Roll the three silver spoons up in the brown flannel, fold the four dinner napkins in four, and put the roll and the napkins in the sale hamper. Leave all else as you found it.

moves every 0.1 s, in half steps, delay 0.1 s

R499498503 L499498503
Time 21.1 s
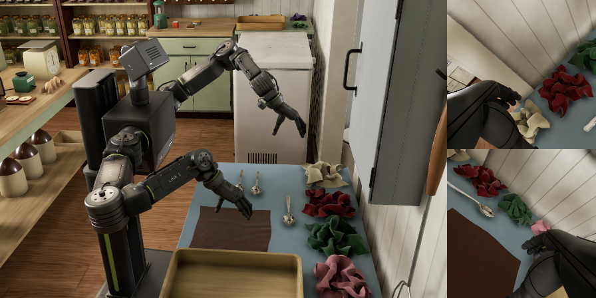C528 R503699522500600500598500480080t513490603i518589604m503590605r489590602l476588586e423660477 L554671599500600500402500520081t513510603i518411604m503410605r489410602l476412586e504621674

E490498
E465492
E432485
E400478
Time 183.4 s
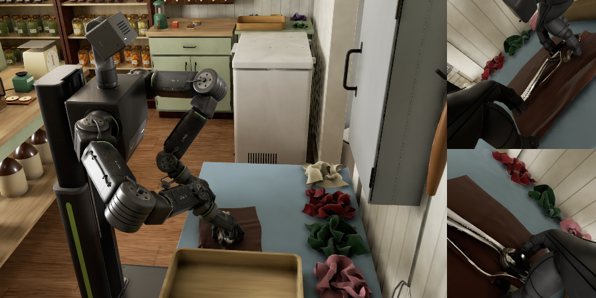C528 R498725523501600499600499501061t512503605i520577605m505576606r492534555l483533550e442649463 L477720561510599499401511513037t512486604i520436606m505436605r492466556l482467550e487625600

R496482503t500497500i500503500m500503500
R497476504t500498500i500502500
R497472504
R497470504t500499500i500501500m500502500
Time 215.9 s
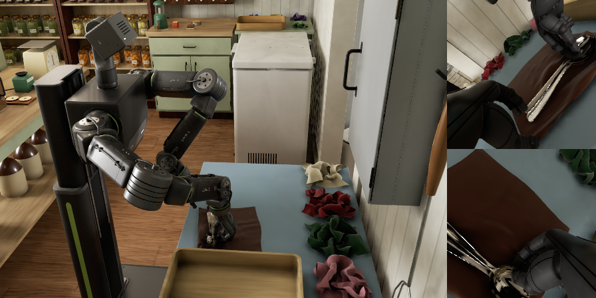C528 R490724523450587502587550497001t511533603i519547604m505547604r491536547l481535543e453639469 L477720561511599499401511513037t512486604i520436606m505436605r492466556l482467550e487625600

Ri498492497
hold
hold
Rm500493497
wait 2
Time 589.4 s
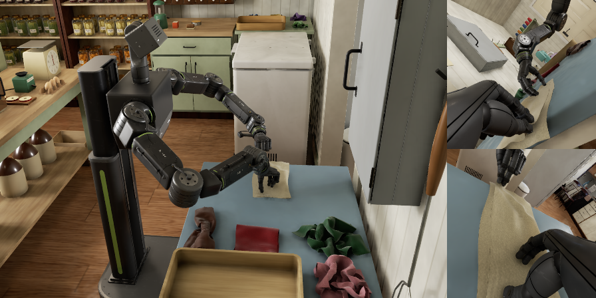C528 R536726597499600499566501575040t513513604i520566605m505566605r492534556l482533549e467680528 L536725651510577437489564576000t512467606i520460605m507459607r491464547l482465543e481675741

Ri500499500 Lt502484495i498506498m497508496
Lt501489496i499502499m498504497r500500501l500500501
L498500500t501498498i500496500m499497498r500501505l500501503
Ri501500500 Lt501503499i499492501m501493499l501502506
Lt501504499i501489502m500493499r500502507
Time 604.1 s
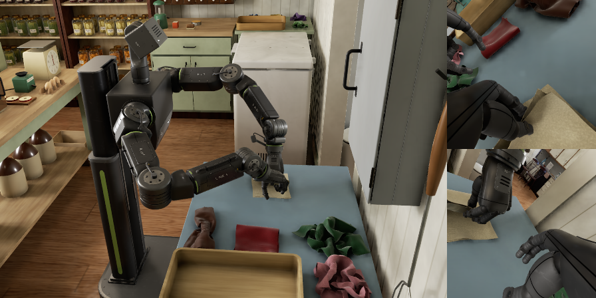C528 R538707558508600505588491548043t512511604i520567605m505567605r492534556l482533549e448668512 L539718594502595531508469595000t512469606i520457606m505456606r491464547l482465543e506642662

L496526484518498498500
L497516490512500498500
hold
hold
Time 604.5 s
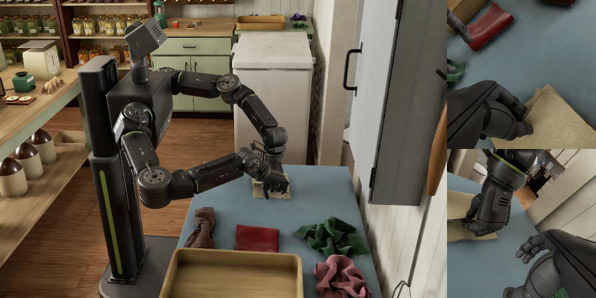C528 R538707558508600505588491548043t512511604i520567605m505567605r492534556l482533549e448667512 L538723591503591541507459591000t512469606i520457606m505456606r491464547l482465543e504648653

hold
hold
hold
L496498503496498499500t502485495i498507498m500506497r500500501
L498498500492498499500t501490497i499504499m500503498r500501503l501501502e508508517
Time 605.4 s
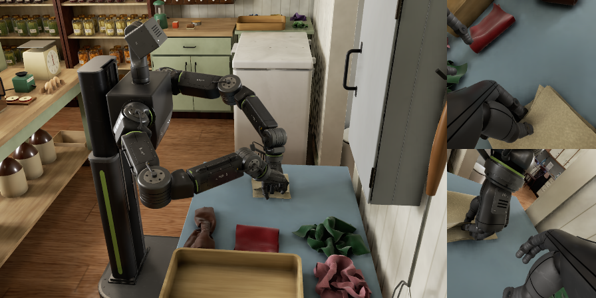C528 R538707558508600505588491548043t512511604i520567605m505567605r492534556l482533549e448667512 L538723590503593536506463593001t512469605i520457606m505454605r491466553l482466547e504650655

L497500496476498501500t500505499i500491498m500494500l500500501
L498500498476496501500t500501500i500498499m500499500r500500502l500500501e514524543
L500498498474496501500t500507500i500494500m500494500
L500498498474496501500t500504500i500498501m500497500r500500501l501500501e510536549
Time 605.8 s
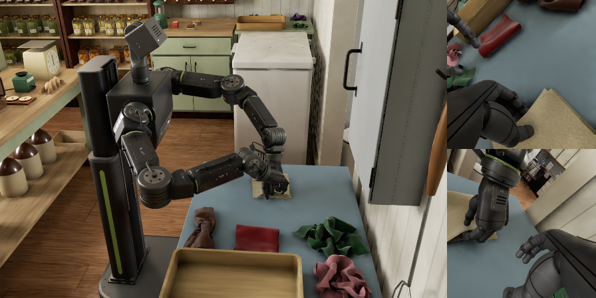C528 R538707558508600505588491548043t512511604i520567605m505567605r492534556l482533549e448667512 L538724589502597525505475597010t513472604i520449605m505449605r491466555l481467548e507651661

L500498498474496501500t500507500i500494500m500493500l501500501
L498500498474496501500t500503500i500498500m500498500
L497500496476494501500t500504500i500496500m500496500l500500501
L499498492478494501500
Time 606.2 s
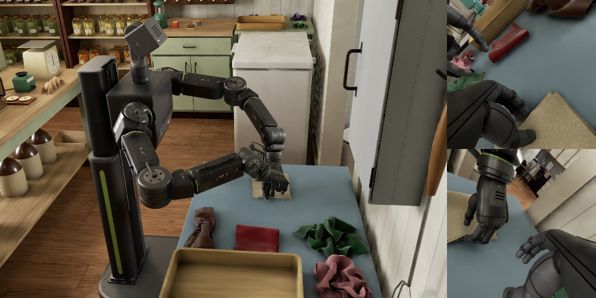C528 R538707558508600505588491548043t512511604i520567605m505567605r492534556l482533549e448667512 L538724588501599512503488599021t513477604i520444605m505444605r491466555l482467549e509656668

L496498486482494500500
L498498482482492500500
L495500480484492500500
L495500480486492500500
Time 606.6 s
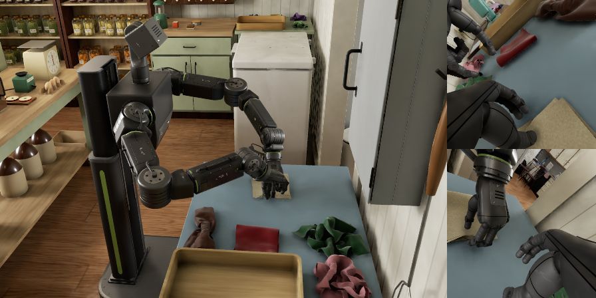C528 R538707558508600505588491548043t512511604i520567605m505567605r492534556l482533549e448667512 L538724585500600502500498600025t513479604i520442605m505442605r491466555l482467550e509658672

L496498486486492500500
L499494490488490500500
L500484498488488500500
L500472502490488499500
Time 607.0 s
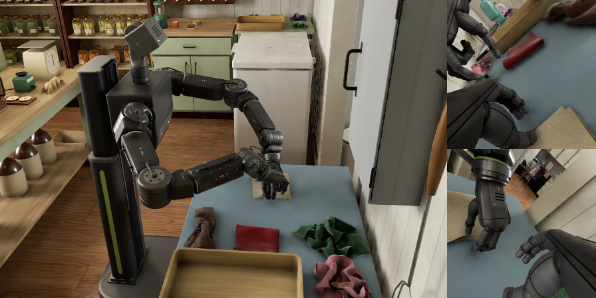C528 R538707558508600505588491548043t512511604i520567605m505567605r492534556l482533549e448667512 L538724582500600495495505600025t513479604i520442605m505442605r491466555l482467550e509659672

L501458504490488497500
L499450504490488497500
L499448504490488497500
L499450510488486500500
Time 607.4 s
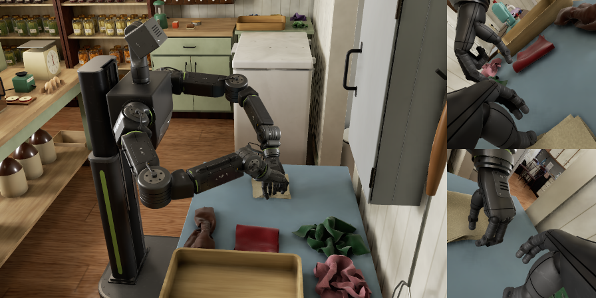C528 R538707558508600505588491548043t512511604i520567605m505567605r492534556l482533549e448667512 L538718582502599490489511599025t513479604i520442605m505442605r491466555l482467550e510655675

L499452526488486500500
L502454548488486498500
L504456578486486498500e498426575
L505456602485486496500e491412586
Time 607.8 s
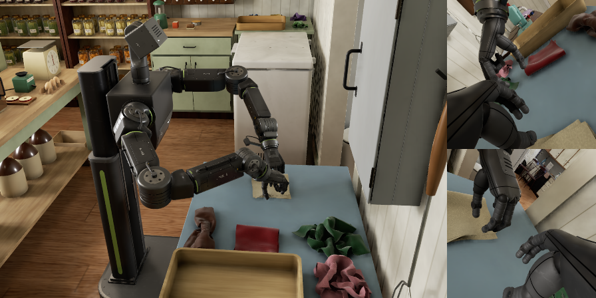C528 R538707557508600505588491548043t512511604i520567605m505567605r492534556l482533549e448667512 L539711586504599484482517597025t513479604i520442605m505442605r491466555l482467550e511648681

L508458624486486498500e483410599
L508460636486486498500e474426612
L508464638486486498500e469448617
L507468632488486498500e467474617
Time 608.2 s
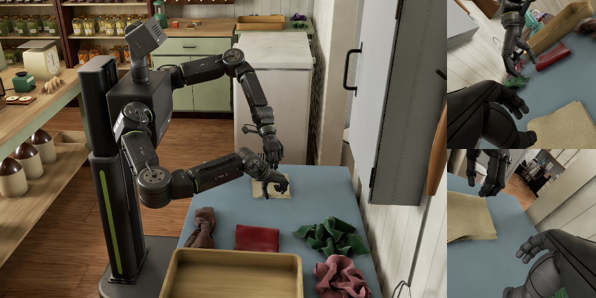C528 R538707558508600505588491548043t512511604i520567605m505567605r492534556l482533549e448667512 L541705604507597476475525594025t513479604i520442605m505442605r491466555l482467550e509635695

L507474616490488497500e467490605
L506478594
L502486562496496499500
L500492534
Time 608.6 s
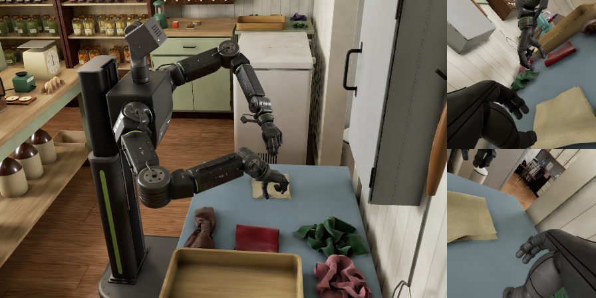C528 R538707558508600505588491548043t512511604i520567605m505567605r492534556l482533549e448667512 L542701620510595471470531590025t513479604i520442605m505442605r491466555l482467550e504630712

hold
hold
hold
hold
R498500514498504500500
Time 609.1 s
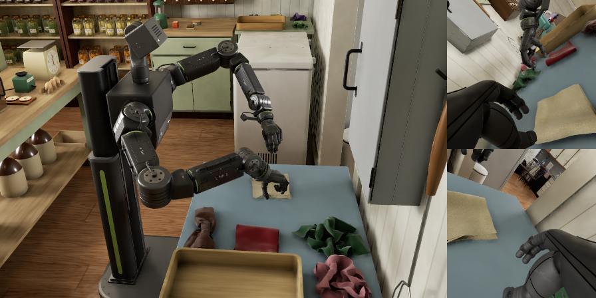C528 R538707558508600505588491548043t512511604i520567605m505567605r492534556l482533549e448667512 L542700623510595471469531590025t513479604i520442605m505442605r491466555l482467550e502631716

R499502526498510502500m500501500
R501506542499516504500
R503508554497518504500
R502510562497522504500
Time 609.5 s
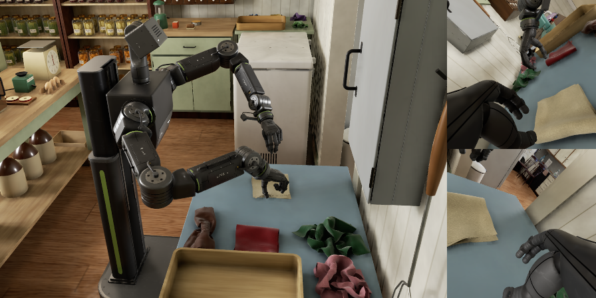C528 R538707560507600504589492544044t512511604i520567605m505568605r492534556l482533549e449668512 L542700623510595471469531590025t513479604i520442605m505442605r491466555l482467550e502631716

R503512568497524504500t500499500i500501500
R503514572497526506500
R503516572499526506500
R503518570499526506500
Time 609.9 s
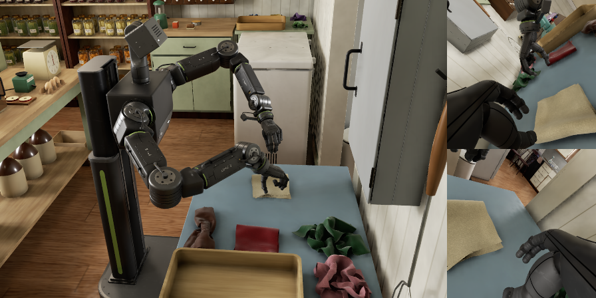C528 R539709570504600501594496533045t512511604i520568605m505568605r492534556l482533549e455671516 L542700623510595471469531590025t513479604i520442605m505442605r491466555l482467550e502631716

R503520566499524504500
R502520560499522504500
R501520552498520502500
R500522544498518502500e532516532
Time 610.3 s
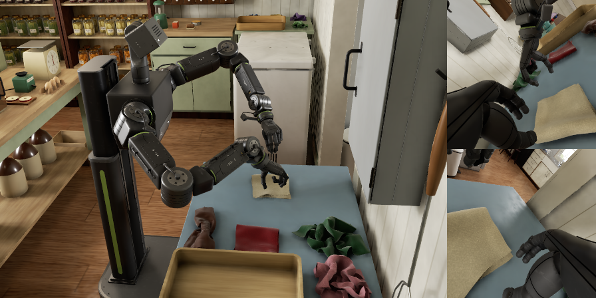C528 R540712580501600500598499521045t512510604i520568605m505568605r492534556l482533549e462675522 L542700623510595471469531590025t513479604i520442605m505442605r491466555l482467550e502631716

R499526536498516502500
R498530533498514502500
R500530528500512500500
R499532526500512500500
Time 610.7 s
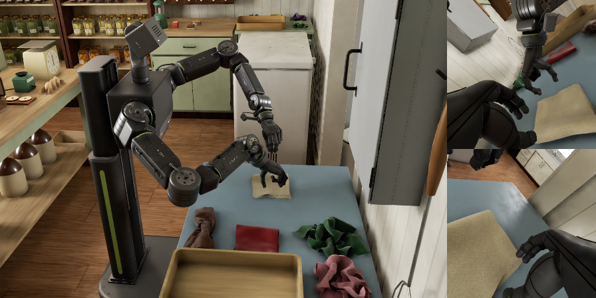C528 R540716586500600500599501512045t512510604i520568605m505568605r492534556l482533549e467678527 L542700623510595471469531590025t513479604i520442605m505442605r491466555l482467550e502631716

R499532522500510500500
R498528518500508500500
R500524512500506500500
R499514508
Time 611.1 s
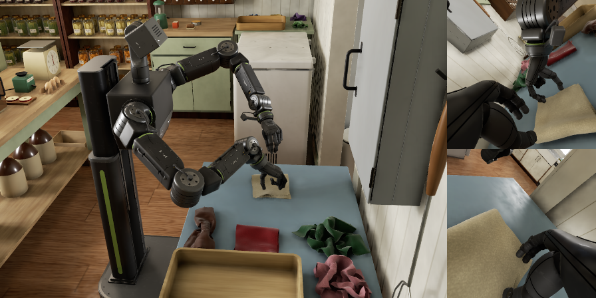C528 R540721590499600499600501506045t512510604i520568605m505568605r492534556l482533549e468681530 L542700623510595471469531590025t513479604i520442605m505442605r491466555l482467550e502631716

R499508504
hold
hold
hold
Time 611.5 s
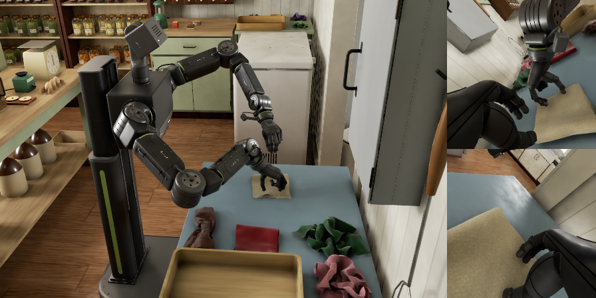C528 R540723591499600500600501505045t512510604i520568605m505568605r492534556l482533549e469682531 L542700623510595471469531590025t513479604i520442605m505442605r491466555l482467550e502631716

hold
R498502500
R498506500
R498510500
R498512500
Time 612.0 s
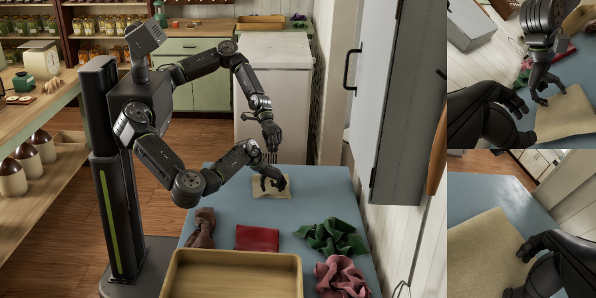C528 R540724591499600500600501505045t512510604i520568605m505568605r492534556l482533549e469682531 L542700623510595471469531590025t513479604i520442605m505442605r491466555l482467550e502631716

R498512500
R498512500
R498510500
R498510500
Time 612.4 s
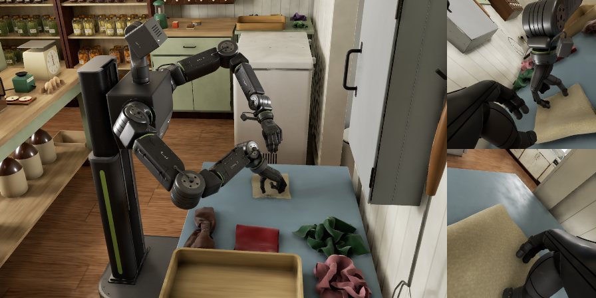C528 R540726591499600500600501505045t512510604i520568605m505568605r492534556l482533549e468683531 L542700623510595471469531590025t513479604i520442605m505442605r491466555l482467550e502631716

R498508500
R498498500
Rm500501501
Rt501500501i499501500
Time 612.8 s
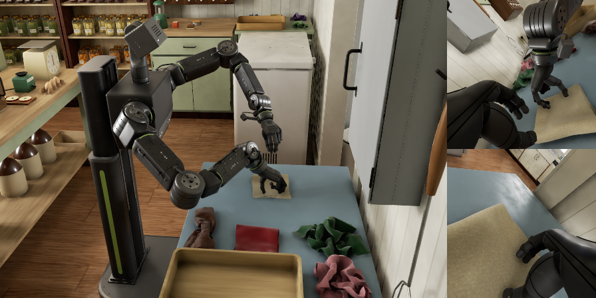C528 R540726591499600500600501505045t512510604i520568605m505568605r492534556l482533549e468683531 L542700623510595471469531590025t513479604i520442605m505442605r491466555l482467550e502631716

hold
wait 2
R497500496i501500500m500502500
R497500490500502500500
R494500485
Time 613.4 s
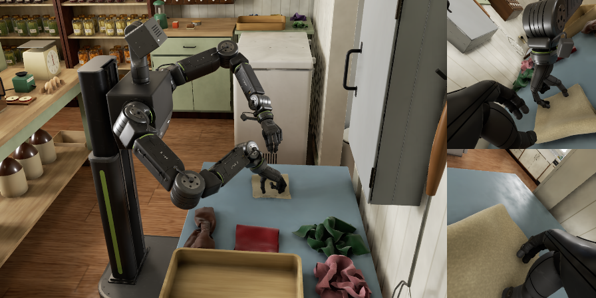C528 R540726591499600500600501505045t513510605i519569605m505568605r492534556l482533549e468683531 L542700623510595471469531590025t513479604i520442605m505442605r491466555l482467550e502631716

R491502481t500499499
R491502477500502500500
R490502473
R490500473500502502500m499500501
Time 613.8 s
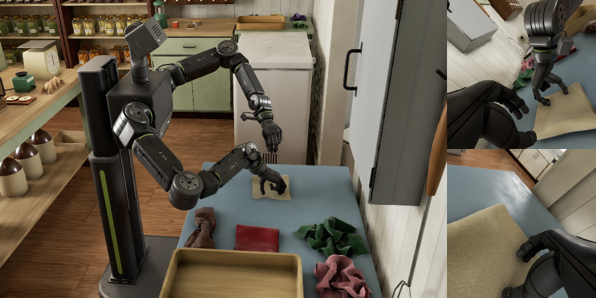C528 R539726588499600500600501504046t513511604i520569605m506570605r492534556l482533549e467683529 L542700623510595471469531590025t513479604i520442605m505442605r491466555l482467550e502631716

R490500471t499499500
R490500469500504500500m499499501
R489502465
R489502461500504500500
